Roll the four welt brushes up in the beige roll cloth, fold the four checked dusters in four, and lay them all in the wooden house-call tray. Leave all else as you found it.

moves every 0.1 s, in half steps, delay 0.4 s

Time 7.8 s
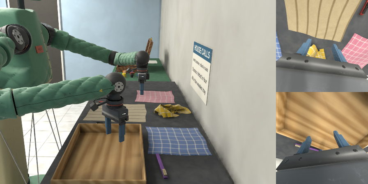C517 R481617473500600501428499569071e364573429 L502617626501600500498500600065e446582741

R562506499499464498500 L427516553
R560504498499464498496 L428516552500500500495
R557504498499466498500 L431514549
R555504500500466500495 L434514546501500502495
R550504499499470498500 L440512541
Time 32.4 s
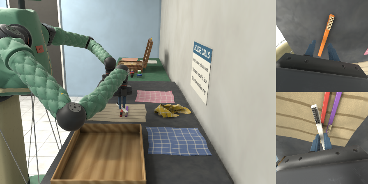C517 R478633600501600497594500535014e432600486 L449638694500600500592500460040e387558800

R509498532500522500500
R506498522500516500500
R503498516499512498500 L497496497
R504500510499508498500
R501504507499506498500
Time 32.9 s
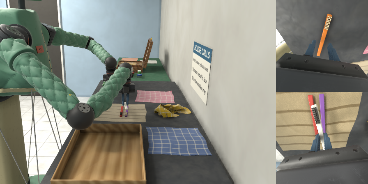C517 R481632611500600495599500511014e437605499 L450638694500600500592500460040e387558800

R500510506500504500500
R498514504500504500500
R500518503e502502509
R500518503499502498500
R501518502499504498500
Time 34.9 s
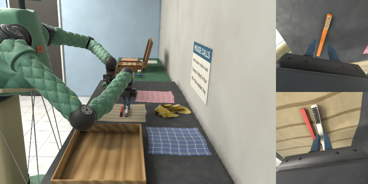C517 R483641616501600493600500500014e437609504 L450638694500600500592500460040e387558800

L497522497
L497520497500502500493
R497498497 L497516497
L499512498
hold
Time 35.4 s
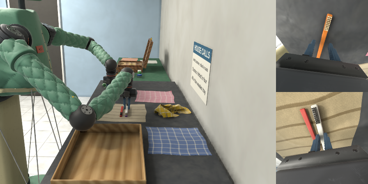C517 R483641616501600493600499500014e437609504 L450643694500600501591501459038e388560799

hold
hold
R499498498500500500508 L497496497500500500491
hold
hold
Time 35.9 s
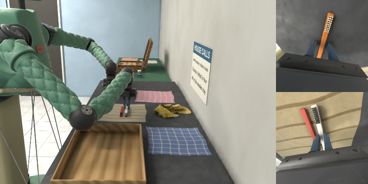C517 R483641616501600493600500500014e437609504 L450646694500600500591500458036e388561799

L499498498
R499496498500500500514 L499498498500500500491
hold
R499496498500500500487
hold
hold
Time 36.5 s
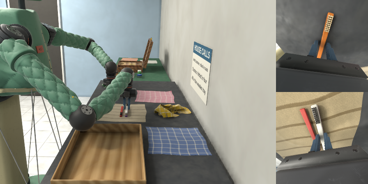C517 R483641616500600493600500500025e437609504 L450646694500600500591500458018e388561799

hold
hold
hold
R497498497500500500504 L499496498502502499494
hold
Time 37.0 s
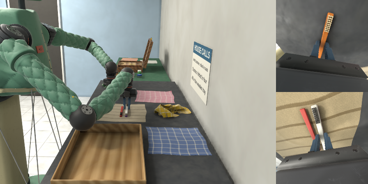C517 R483641616500600493600500500015e437609504 L450646694500600500591500458018e388561799

L497496497500500500500
hold
R497498500500500500503 L499498498500500500493
hold
hold
hold
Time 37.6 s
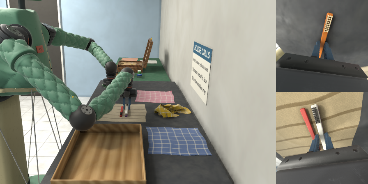C517 R483641616500600493600500500019e437609504 L450646694500600500591500458014e388561799

R499496498500500500504
hold
hold
hold
R497490497502500499500 L497488497500498500500
R497482497 L499480496
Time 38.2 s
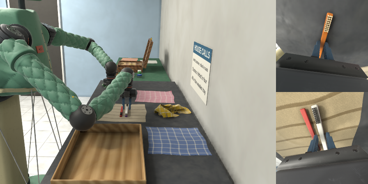C517 R483641616500600493600500500026e437609504 L450646694500600501591500458014e388561799

R497476497503500500500 L500472494500498500500
R497472497503498500500 L501468492500496500500
R499470496503498500500 L499466490500496500500
R499470496503498500500 L501468489500496500500
R498474494503496500500 L502472487499496498500
R498476494503496500500 L504476486499494498500
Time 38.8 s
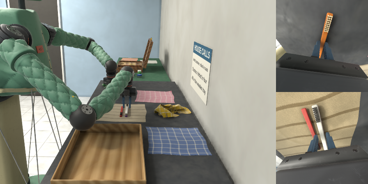C517 R483638616500600494600500501026e437608504 L451642693500600500591500459014e389560799

R499480490503494500500e506486495 L504480486500494500500
R500482484502492499505 L504486483501494502500
R500482476502488499500 L507488478500492500500
R502484469501484502503 L510490472500492500500e534506484
R507484459501480502500 L513490470500492500500
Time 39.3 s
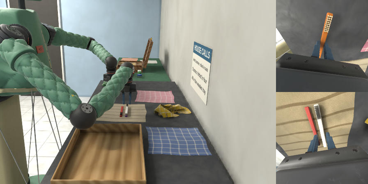C517 R483631615500600497600500504026e438605502 L452635690501600500593499463014e391559798

R510484454501476502500 L515488466500492500500
R509486450503474500500e501454452 L514488461500492500500
R511486445502470499500e504436444 L516490457500490500500
R513484439500468500500e497442444 L517492456500490500500
R513486441501466502503e489462454 L519492457502490499500
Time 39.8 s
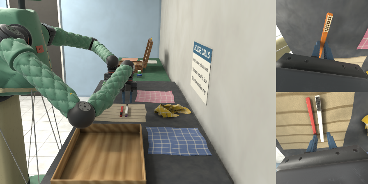C517 R484628607500600498598500518029e437601494 L455633684500600500595500470014e398561794

R514488440501466502500 L519492455502490499500
R514488440500464500500 L519492452500490500500
R515488442502464499500 L518492450499490498500
R514490446503464500500 L518492450499490498500
R513492451501466502500 L516494452500492500500
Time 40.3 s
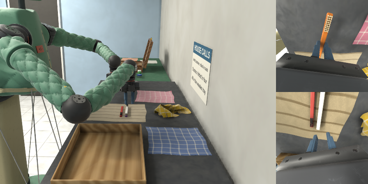C517 R488625593500600499589500545029e434588479 L460631674500600500598500478014e410564787

R516492454500466500500 L517494453500492500500
R514494461500468500506 L516496454500492500500
R512496468500468500503 L512496455500494500500
R512496477500468500500 L509498455500494500500e541510459
R513496481500468500500e505484496 L510498454
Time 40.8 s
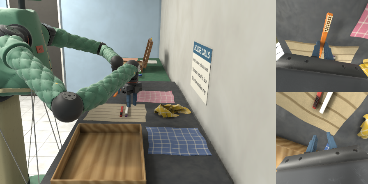C517 R492623579500600500571500571032e429582470 L465630661500600500599500486014e420569777

R515498481499466498500 L512500450499496498500
R515498481499466498500 L511500448499494498500
R515496484500464500500 L509502447497494500500
R517496486500462500500 L510502444497496500500
R517498486500462500505 L510502444497496500500
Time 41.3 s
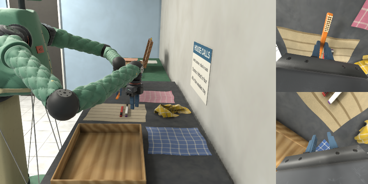C517 R496623572500600500547500588035e428578466 L469630649500600500600500492014e430571768

R515498487500464500503 L508502445497496500500
R515496487500464500500 L508504445497496500500
R516496488500464500500 L508504448497496500500
R515496490499468498500 L507502454497496500500
R513496491499470498500 L506502458496496498500
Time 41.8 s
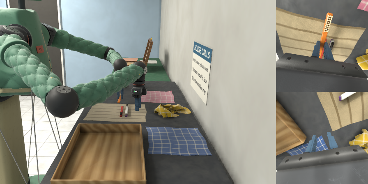C517 R501623568500600500515500599036e428575465 L472631635500600498600500496014e438576756

R510496494500474500500 L505502464
R509496495500478500500e509494508 L505502469
R506496498500484500505e509494508 L502502475
R504496499499488498500 L500500482497498500500
hold
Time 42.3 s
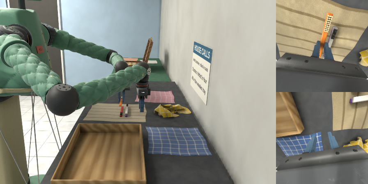C517 R506623565500600500485500599038e429573464 L474633622500600495600500500014e444580746

hold
R498496504500500500497
hold
L498498501
hold
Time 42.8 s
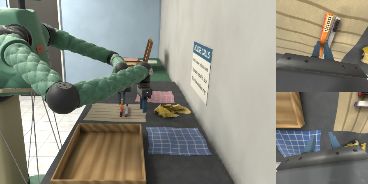C517 R507623564500600500474500597043e429572464 L475633617500600494600500501014e445581743

hold
hold
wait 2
R497496505 L497498505
hold
hold
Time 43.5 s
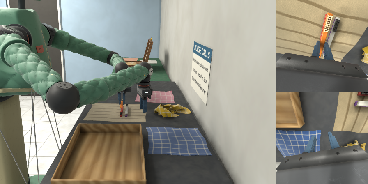C517 R507623564500600500474500597040e429572464 L475634617500600494600500501014e445581743

hold
Re510490505
Re514470501
Re517452498
Re517452501
Re518450503
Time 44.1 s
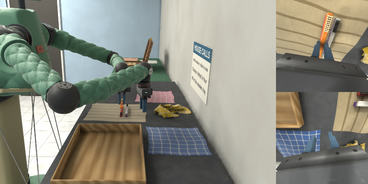C517 R507623564500600500474500597040e430571464 L475634617500600494600500501014e445581743

Re518448503
Re518450506 Le505496496
Re518452508
Re518450508
Re519452513
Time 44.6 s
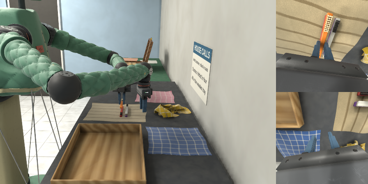C517 R507623564500600500474500597040e433557462 L475634617500600494600500501014e445581743

Re519454515
Re519452515
Re519448515
Re517466517
hold
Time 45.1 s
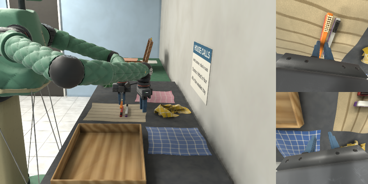C517 R507623564500600500474500597040e435543463 L475633617500600494600500501014e445579743

hold
hold
hold
hold
L498502501
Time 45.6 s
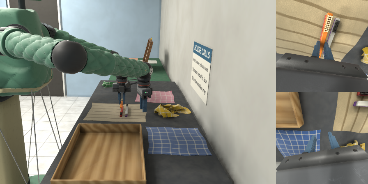C517 R507623564500600500474500597040e437534464 L475634617500600494600500501014e445580743

L497510500
L497516500
L497520497
L497520497
L497520497
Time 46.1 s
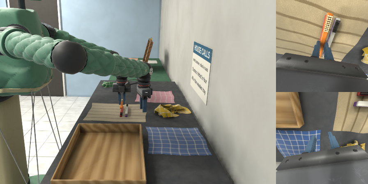C517 R507623564500600500474500597040e437535464 L475635617500600494600500501014e445581743

L499514498498502501500
L499510498
L497504500
hold
hold
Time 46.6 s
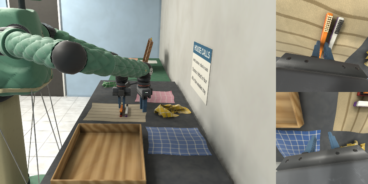C517 R507623564500600500474500597040e437535464 L475640616500600494600500500014e445583742

hold
L498498501500500500508
hold
L498496501500500500515
hold
L498496501499500498489
hold
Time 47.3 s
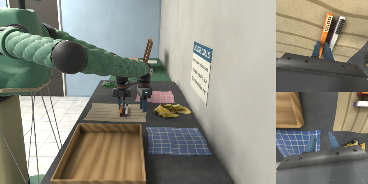C517 R507623564500600500474500597040e437535464 L475641616499600494600501500014e445584742

L497498503
hold
L498498501500500500503
L498498501
hold
